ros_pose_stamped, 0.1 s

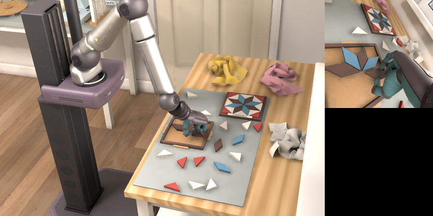R 501 -22 28, -1 -1 -100, 72 69 -1, 15, tips 17 26 107, 18 67 108, 6 44 66, -10 41 59, -22 40 53. Base. Camera 891 -1338 1123, -30 76 -57, 94 32 -7
pose: {position: {x: 0.5009, y: -0.0220, z: 0.0277}, orientation: {x: -0.391, y: -0.920, z: 0.005, w: 0.001}}
gripper: {position: 0.0147}
thumb: {thumb_x: 0.0167, thumb_y: 0.0257, thumb_z: 0.1066}
index: {index_x: 0.0175, index_y: 0.0670, index_z: 0.1078}
middle: {middle_x: 0.0064, middle_y: 0.0438, middle_z: 0.0662}
ring: {ring_x: -0.0103, ring_y: 0.0412, ring_z: 0.0590}
little: {little_x: -0.0218, little_y: 0.0405, little_z: 0.0534}
base: {forward: 0.0000, left: 0.0000, turn_left: 0.000}

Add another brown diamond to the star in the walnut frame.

pose: {position: {x: 0.5010, y: -0.0209, z: 0.0210}, orientation: {x: -0.404, y: -0.915, z: 0.020, w: -0.001}}
gripper: {position: 0.0108}
thumb: {thumb_x: 0.0171, thumb_y: 0.0274, thumb_z: 0.1056}
index: {index_x: 0.0181, index_y: 0.0631, index_z: 0.1061}
middle: {middle_x: 0.0064, middle_y: 0.0438, middle_z: 0.0661}
ring: {ring_x: -0.0104, ring_y: 0.0414, ring_z: 0.0594}
little: {little_x: -0.0214, little_y: 0.0405, little_z: 0.0532}
